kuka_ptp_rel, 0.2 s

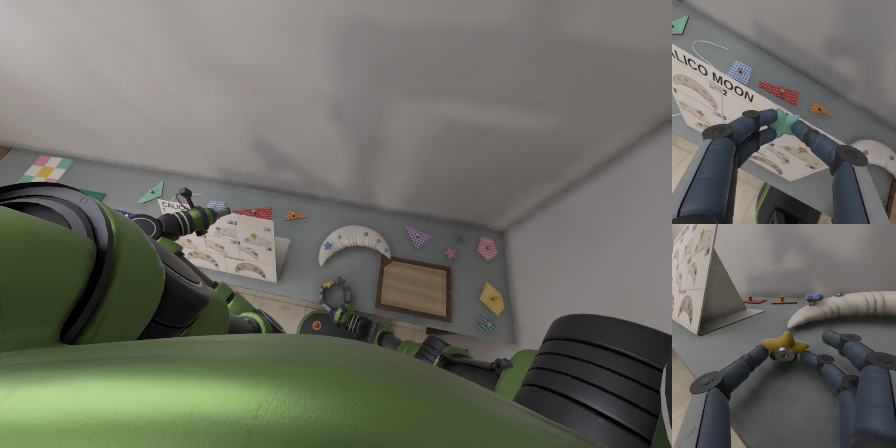R joints -58 -5 31 158 -62 -77, 277 75 23, 79 61 -9, 61 -79 0, 45, tips 0 -25 145, 12 49 146, -12 25 146. L joints 62 -11 131 63 -110 70, 368 436 332, 57 15 -81, 40 -91 11, 14, tips 0 16 145, 12 -15 146, -12 -15 146. Torso joints 761. Base. Head 11 64. Camera 92 13 985, 43 8 -90, 19 -98 0

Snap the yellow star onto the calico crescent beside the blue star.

R: GRIP(85.5)
R: SET_thumb({thumb_x 0.0, thumb_y -16.6, thumb_z 0.1})
R: SET_index({index_x 0.0, index_y 12.6, index_z 0.1})
R: SET_middle({middle_x 0.0, middle_y 15.0, middle_z -0.3})
L: GRIP(0.0)
